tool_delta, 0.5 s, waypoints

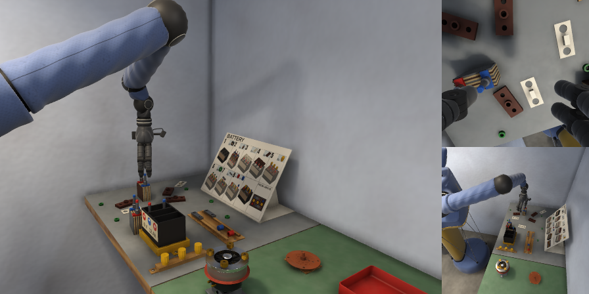R -303 396 1298, 0 100 -2, 18 -2 -98, 93, tips 0 -58 176, 15 57 178, -15 57 178. Base. Camera 558, 0 23 97, 100 -1 0

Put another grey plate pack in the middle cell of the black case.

R486423513501500461500t500500500i500500500m500500500 B500500500
